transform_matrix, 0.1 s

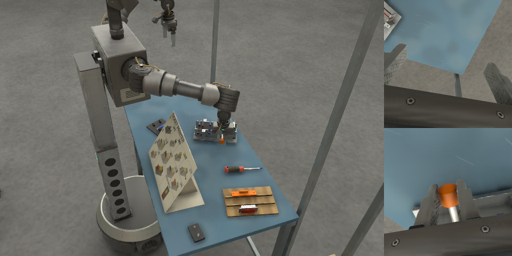R 470 -322 909, 0 0 -100, -85 52 0, 24. L 361 140 1333, 0 0 -100, 0 100 0, 110. Base. Camera -248 -1452 2124, 33 69 -64, 91 -42 0
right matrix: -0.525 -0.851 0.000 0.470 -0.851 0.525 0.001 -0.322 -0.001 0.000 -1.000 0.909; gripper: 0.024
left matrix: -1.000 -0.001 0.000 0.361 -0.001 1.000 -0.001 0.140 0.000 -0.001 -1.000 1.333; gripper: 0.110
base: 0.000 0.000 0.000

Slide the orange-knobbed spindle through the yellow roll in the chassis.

right matrix: -0.526 -0.850 0.001 0.473 -0.850 0.526 0.001 -0.316 -0.001 0.000 -1.000 0.908; gripper: 0.013
